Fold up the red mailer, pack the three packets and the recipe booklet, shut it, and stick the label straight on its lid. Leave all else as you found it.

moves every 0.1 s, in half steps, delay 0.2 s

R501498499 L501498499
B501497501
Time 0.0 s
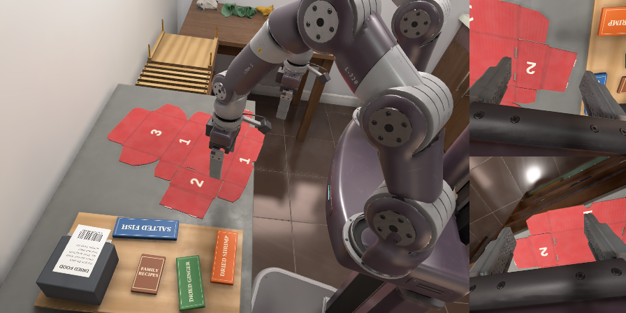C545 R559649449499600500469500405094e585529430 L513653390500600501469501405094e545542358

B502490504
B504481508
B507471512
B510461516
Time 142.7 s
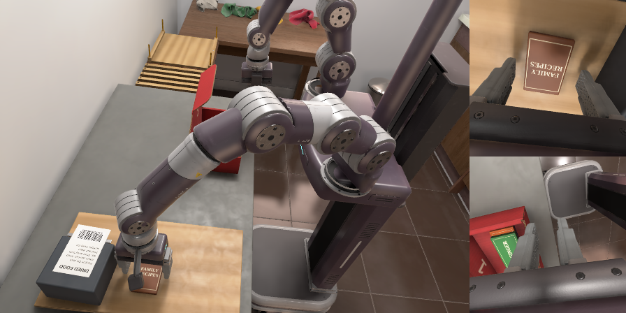C545 R540660470512599500599488494028e567542472 L474686329501600500400501508084e525584350

L501506501499500501497
hold
L501498501500500500497
hold
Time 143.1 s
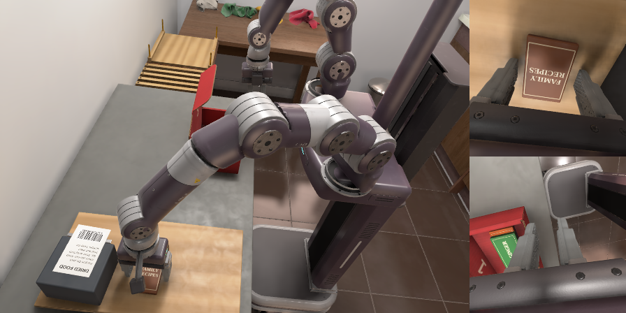C545 R540660470512599500599488494028e567542472 L474689329500600500400500508078e524587350

L501498501500500500497
hold
L501496501499500501497
hold
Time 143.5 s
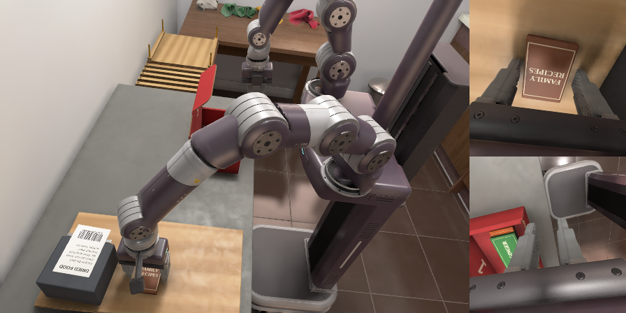C545 R540660470512599500599488494028e567542472 L474689329500600500400500508072e524587350

L501498501500500500497
hold
L503498500500500500497
hold
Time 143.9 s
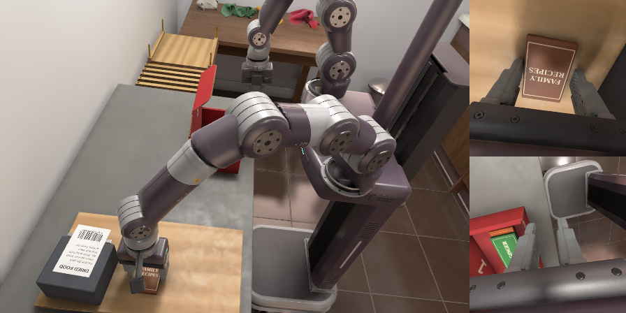C545 R540660470512599500599488494028e567542472 L474689329500600500400500508066e524587350

L501496501500500500497
hold
L501498501500500500497
hold
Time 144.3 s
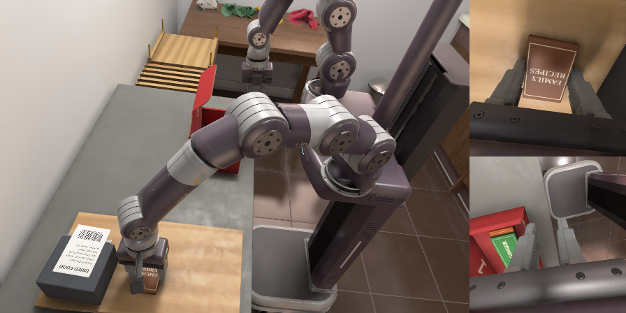C545 R540660470512599500599488494028e567542472 L474689329500600500400500508060e524587350

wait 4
L503488503
L503472503499500501500
L501448501498500506500
L503432500496500510500
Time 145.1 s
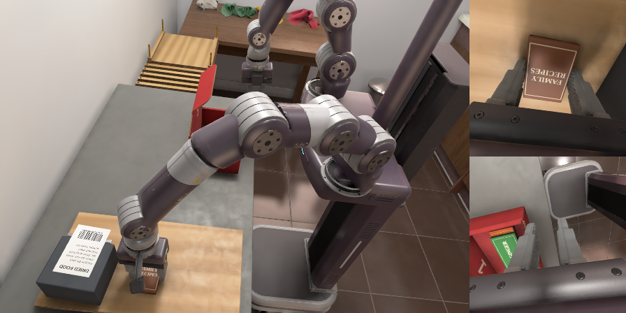C545 R540660470512599500599488494028e567542472 L474688329500600500400500508058e524586350

L503424500495500512500
L505424507495500512500
L513424522
L524428542
